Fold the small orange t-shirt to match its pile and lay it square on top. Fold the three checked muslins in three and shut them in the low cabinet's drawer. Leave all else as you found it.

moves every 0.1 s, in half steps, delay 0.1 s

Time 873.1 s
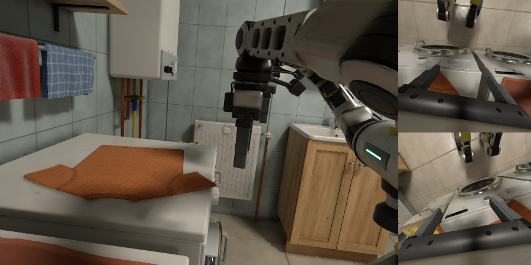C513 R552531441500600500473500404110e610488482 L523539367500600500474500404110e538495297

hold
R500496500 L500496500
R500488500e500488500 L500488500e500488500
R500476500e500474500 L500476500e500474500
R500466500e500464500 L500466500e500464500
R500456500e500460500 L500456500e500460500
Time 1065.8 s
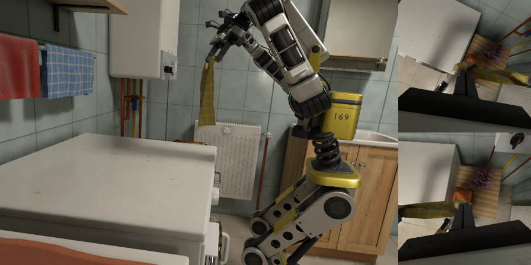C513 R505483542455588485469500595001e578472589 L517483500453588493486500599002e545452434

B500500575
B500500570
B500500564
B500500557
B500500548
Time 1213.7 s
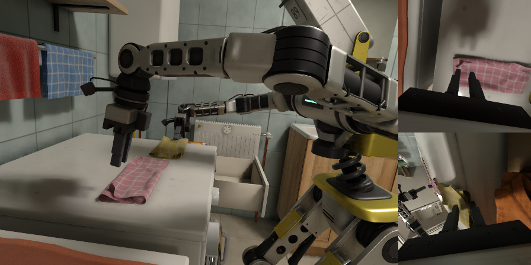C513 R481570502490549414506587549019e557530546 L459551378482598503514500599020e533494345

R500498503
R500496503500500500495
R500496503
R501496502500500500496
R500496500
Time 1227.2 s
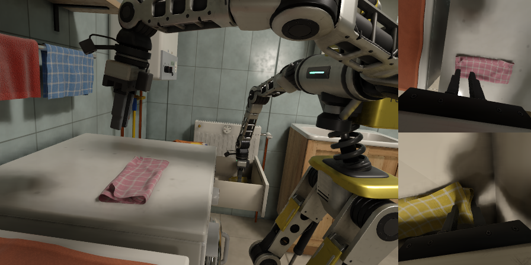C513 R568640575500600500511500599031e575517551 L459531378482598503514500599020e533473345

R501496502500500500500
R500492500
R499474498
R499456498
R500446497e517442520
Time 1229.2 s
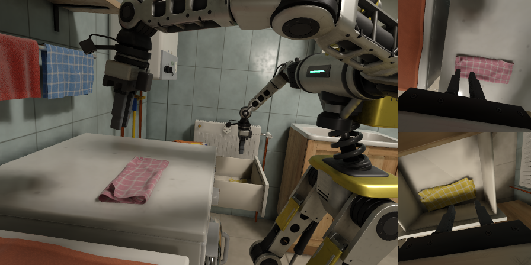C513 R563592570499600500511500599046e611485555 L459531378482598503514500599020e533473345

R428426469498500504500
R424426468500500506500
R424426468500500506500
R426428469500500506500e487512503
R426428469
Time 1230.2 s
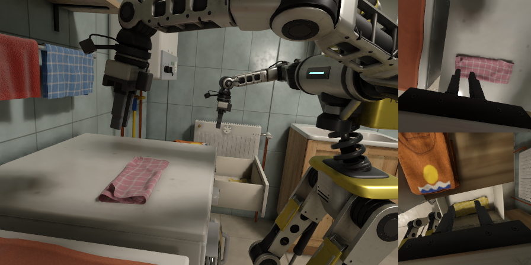C513 R526560547490599502511499599046e601488557 L458531378482598503514500599020e533474345

R449484420
R449484420500500503500
R446484420500500506500
R447484421500500506500
R449484420501500504500
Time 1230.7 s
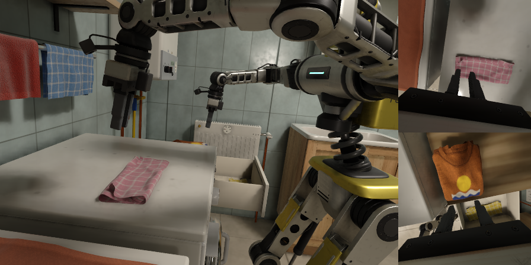C513 R512555525486599501511500599046e584493557 L459531378482598502514500599020e533474345

R449484420501500504500
R449484420500500506500e421512479
R447484421500500506500e421510473
R447482421501500504500e419508467
R449486420501500504500
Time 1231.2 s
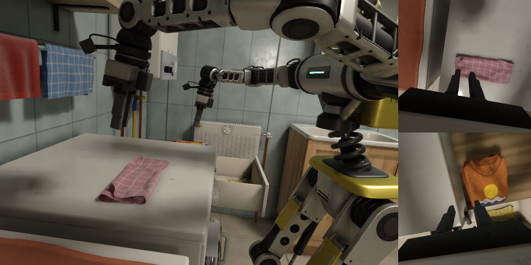C513 R498551503482598502511500599046e562497551 L459531378482598502514500599020e533474345

R455496415500498506500
R464506410
R467512410500498503500
R467512410501498504500
R467512407500498506500
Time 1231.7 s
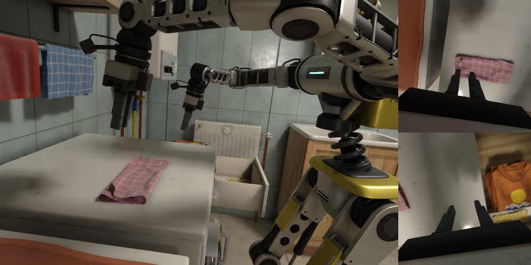C513 R488552479478598502510500600046e542501536 L458531378482598502514500599020e533474345

R467510407500498506500
R467512410
R467512410501500504500
R467510410500498506500e456502422
R467510407500498506500e462502419
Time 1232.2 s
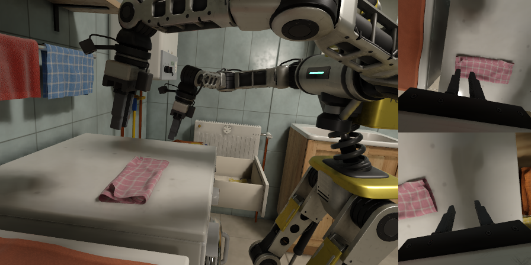C513 R477555452474597502508500600046e528504516 L458531378482598503514500599020e533474345

R465510408500498506500e466502415
R468512408
R467510410501498504500
R467512410500498506500
R469516418
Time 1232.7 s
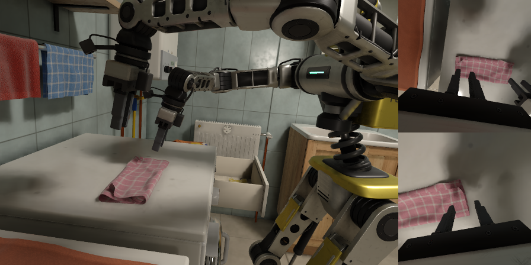C513 R469558429471596502507500600046e520505491 L459531378482598502514500599020e533474345

R471522430
R471526433
R473526439
R483516462
hold
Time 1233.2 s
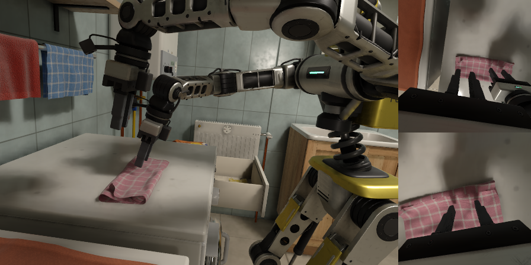C513 R462564413471596502507500600046e522506469 L459531378482598503514500599020e533474345

hold
hold
R500510500
R501518502
R501520502
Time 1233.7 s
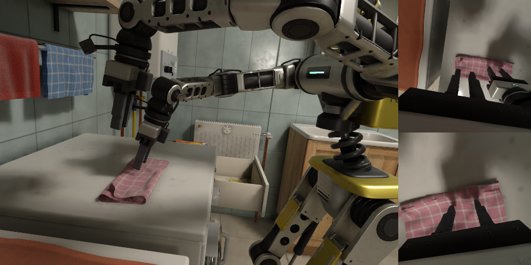C513 R463566413470596502507500600046e522507470 L459531378482598503514500599020e533474345

R501518502
R504512510
R506504522
R507500539
R509500553
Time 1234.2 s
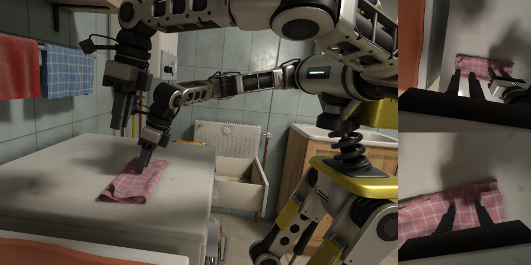C513 R464568419470595502507500600046e521509475 L459531378482598503514500599020e533474345

R510500560
R513500560
R511502559
R511502559500502500500
R511500559
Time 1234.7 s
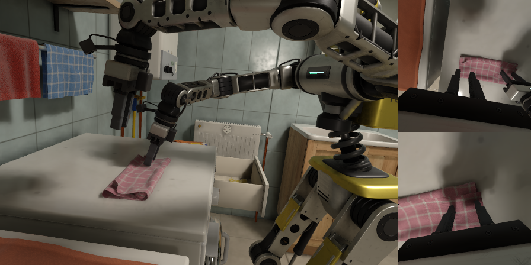C513 R467568434470595502507500600045e522509494 L459531378482598503514500599020e533474345

R511500562
R511500562
R511502559
R511502559500502497500
R511500559
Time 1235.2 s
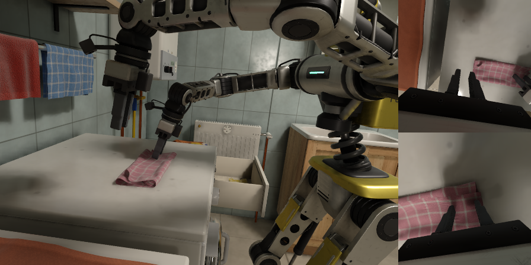C513 R470568452471596502509500600045e526509509 L459531378482598503514500599020e533474345

R511500559
R511500559
R511500559
R510500560
R510500560500502500500
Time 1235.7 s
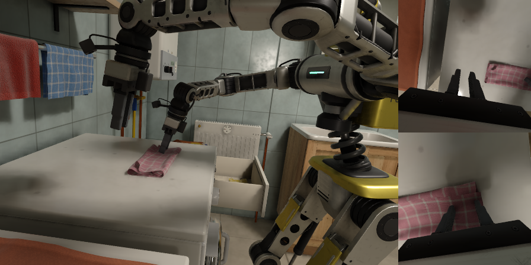C513 R473568468471596502509500600046e532508523 L459531378482598503514500599020e533474345

R511500559
R511502559
R511502559
R513500560
R513500558
